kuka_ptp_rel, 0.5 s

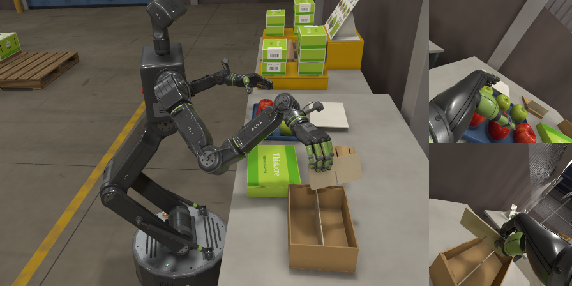R joints 32 52 5 95 -9 -94 47, 465 -653 1052, 14 -46 -88, 27 -84 48, 0, tips 16 40 124, 22 54 125, 5 52 124, -12 50 121, -27 51 109. L joints -2 36 -10 132 43 -30 71, 440 108 994, 31 -92 -22, -94 -28 -18, 96, tips 15 12 123, 21 -106 124, 4 -106 125, -13 -107 122, -28 -104 102. Torso joints 392. Base. Camera 77 -1564 1693, 7 86 -50, 99 -11 -5

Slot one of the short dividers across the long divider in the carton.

R: PTP_REL {A1 13.08, A2 1.78, A3 1.43, A4 -20.00, A5 1.53, A6 -5.65, A7 -2.22}
